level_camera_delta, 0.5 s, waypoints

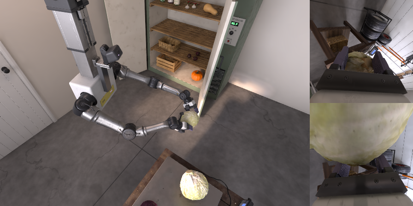R 265 1121 742, 72 67 14, 69 -69 -25, 66. L 338 1114 903, 46 68 -57, 66 -69 -29, 65. Base. Camera 1295, 0 74 67, 100 -1 0

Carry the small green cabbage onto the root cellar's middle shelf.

R508491514505502497498 L494496486497503501499 B504514523
